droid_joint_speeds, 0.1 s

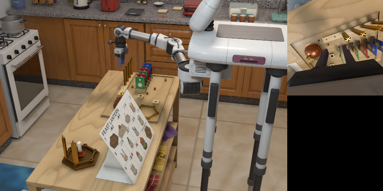R joints 72 100 -86 68 -82 99 2, 731 -383 210, -1 1 -100, -9 -100 -1, 45. Torso joints 670. Base. Camera 62 1663 1181, 22 -84 -49, -97 -24 -2

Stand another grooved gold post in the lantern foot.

[-0.09, -0.08, -0.06, -0.57, -0.12, -0.09, -0.84, 0.59, 0.000, 0.000, 0.000, 0.00]
